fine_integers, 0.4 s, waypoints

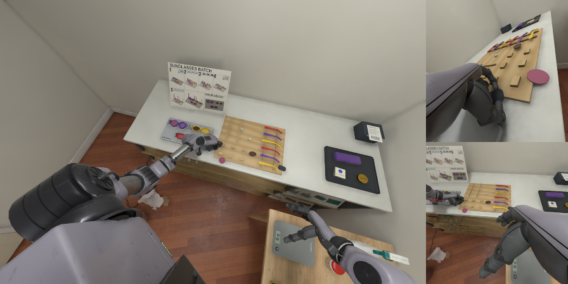R 365 -174 1145, -43 37 -82, 90 28 -34, 96, tips 15 -12 123, 26 105 124, 5 106 125, -16 106 122, -40 102 103. L 478 297 823, 15 -24 -96, -93 29 -22, 13, tips 16 -27 108, 23 -66 109, 5 -44 69, -11 -40 61, -27 -38 56. Base. Head 46 65. Camera 203 43 1727, 29 30 -91, 71 -70 0
36517,-17413,114462,-15931,-19759,-308,9600,1503,-1208,12306,2592,10544,12443,500,10635,12531,-1610,10621,12173,-3973,10204,10317,47751,29749,82330,18002,-25119,4415,1310,1637,-2689,10798,2266,-6628,10895,500,-4370,6929,-1143,-4027,6111,-2712,-3767,5612,0,0,0,7944,11366

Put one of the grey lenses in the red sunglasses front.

36495,-17383,114451,-15928,-19757,-309,9600,1499,-1201,12307,2592,10539,12445,500,10631,12533,-1610,10615,12175,-3972,10200,10320,47493,30271,84611,18237,-24988,4277,0,1566,-2946,10708,2271,-6192,10744,500,-4369,6643,-1141,-4127,6003,-2711,-3868,5455,10,12,-1,7936,11367
